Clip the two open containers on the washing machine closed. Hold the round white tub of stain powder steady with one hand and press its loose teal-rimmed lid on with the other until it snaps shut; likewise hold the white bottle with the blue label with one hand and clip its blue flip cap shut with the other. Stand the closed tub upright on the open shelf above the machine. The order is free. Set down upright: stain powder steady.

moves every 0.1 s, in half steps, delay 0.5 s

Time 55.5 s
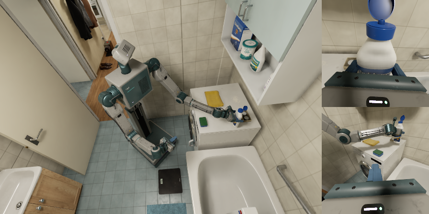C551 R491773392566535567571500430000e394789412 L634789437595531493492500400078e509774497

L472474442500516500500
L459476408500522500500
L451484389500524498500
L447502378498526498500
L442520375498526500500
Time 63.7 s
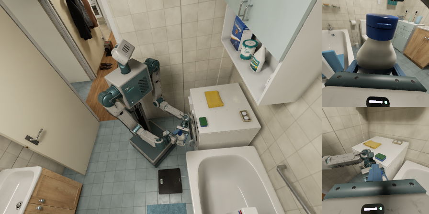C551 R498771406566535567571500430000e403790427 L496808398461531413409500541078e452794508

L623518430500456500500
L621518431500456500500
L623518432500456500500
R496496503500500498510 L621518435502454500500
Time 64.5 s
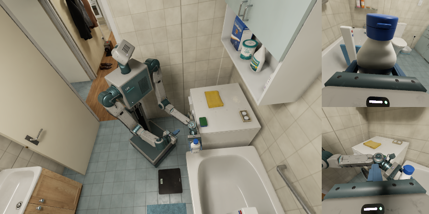C551 R498771406566535567571500430000e403790427 L532816378504531405400500496078e467790495

L611502496502454500500
R496498503500500500526 L604496510500456500500
L601488525502456500500
R496496503500500500514 L601478535500454500500
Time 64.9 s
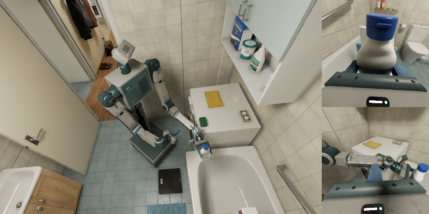C551 R498771406566534567571500430000e403790427 L552820367528531409404500471078e478783484

R496496503 L594468542500456500500
Re503500495 L583458547500462500500e530478488
R496496503500500498514 L573454549502466500500e522490498
L573446561502464500500
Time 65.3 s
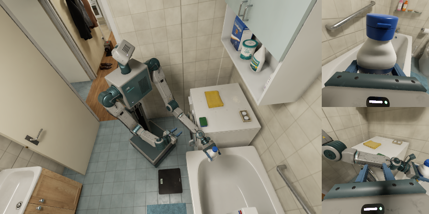C551 R498771406566534567571500430046e403790427 L571821365550530419415500448078e487775475

R496496503500500500514 L582428571502462500500
L580420582500462500500
R496496503500500500513 L575414591500464500500
L568410594500468500500
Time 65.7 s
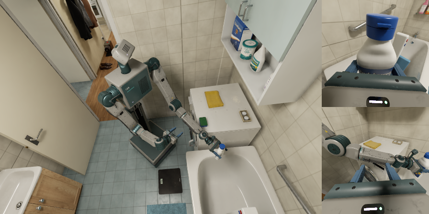C551 R498771406566534567571500430060e403789427 L586818370568530433429500429078e494769472

R496496503500500498508 L563408600500470500500
L559408602500472498500
L556412605500472498500
L553418612500474498500
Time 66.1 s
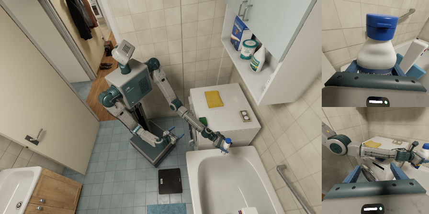C551 R498771406566534567571500430088e403790427 L598811378578531446443501418078e496770474

L550424616500474498500
L547436623500476498500
L545452630500476498500
L541476634500476498500
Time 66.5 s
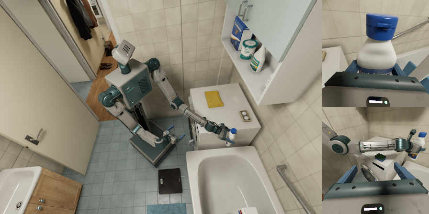C551 R498771406566534567571500430110e403790427 L611797395587531463461500408078e498773480

L539496635500474498500
L545520611500478498500
L552538577500482498500
L545554542
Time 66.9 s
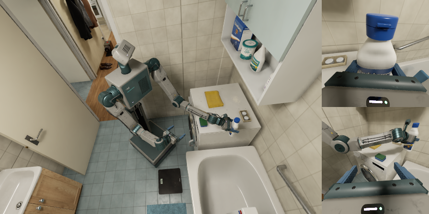C551 R498771406566534567571500430110e403790427 L619786413592531476474500403078e501775488

L528560517
L511554506
L500540502
L496520501500500500500
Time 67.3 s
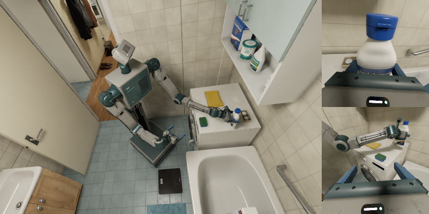C551 R498771406566534567571500430110e403790427 L626785432594531486486500401078e505777499

L494506501
hold
hold
hold
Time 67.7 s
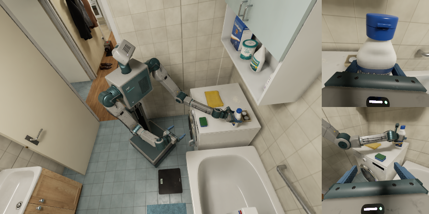C551 R498771406566534567571500430110e403790427 L634796439595531492492500400078e508775499

hold
hold
R494496499 L494490499
R493494497
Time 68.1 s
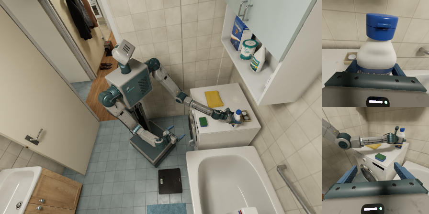C551 R498771406566534567571500430110e403790427 L634800440595531492492500400078e509775498

hold
hold
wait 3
L496496501500500500516
hold
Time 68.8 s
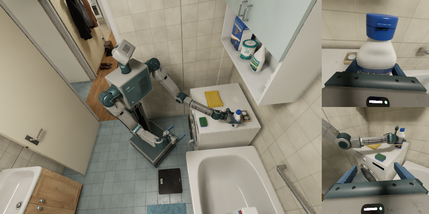C551 R498770406566534567571500430110e403790427 L633800439595531492492500400078e509775498

hold
L494498501
L492500502500500500515
L476494503
L452484504
L426476507
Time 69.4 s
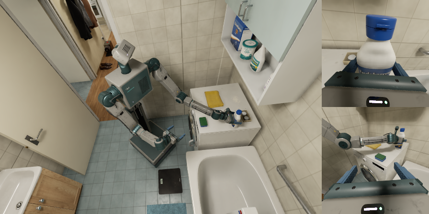C551 R498770406566534567571500430110e403790427 L633799439595530492492500400095e509774498

L406468509
L394458509
L390450510
L396448509
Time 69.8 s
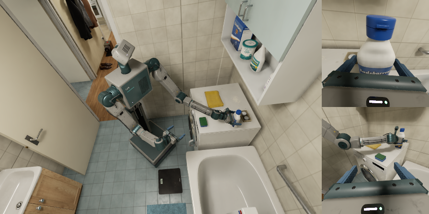C551 R498770406566534567571500430110e403790427 L632799439595531492492500400109e508775499

L404450509
L420456508
L434464507
L458474504
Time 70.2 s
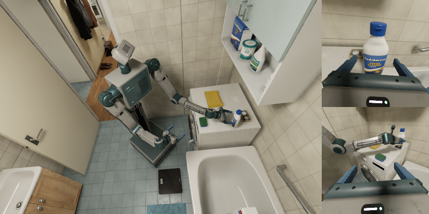C551 R497770406566534567571500430110e403790427 L617794440595531492492500400109e498783503

hold
hold
hold
hold
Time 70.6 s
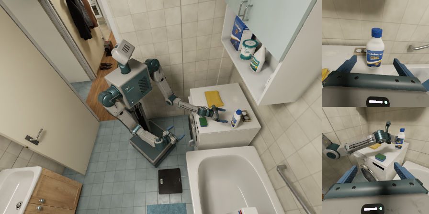C551 R497770406566534567571500430110e403790427 L602787442595531492492500400109e486788506

hold
hold
hold
L498498500
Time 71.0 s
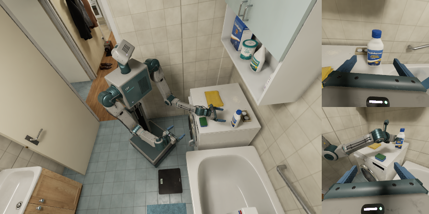C551 R497770406566534567571500430110e403790427 L598785442595531492492500400109e482790506

hold
hold
hold
hold
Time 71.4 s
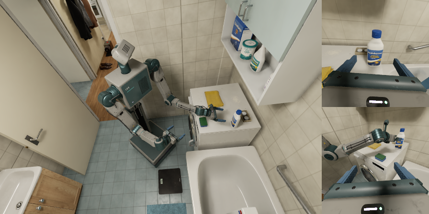C551 R497770406566534567571500430110e403790427 L598785442595531492492500400109e482790506

hold
hold
hold
hold
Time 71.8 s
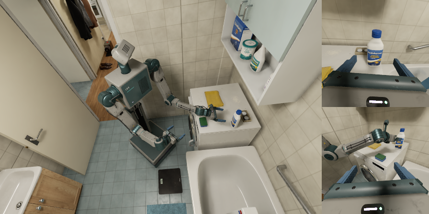C551 R497770406566534567571500430110e403790427 L598785442595531492492500400109e482790506

done
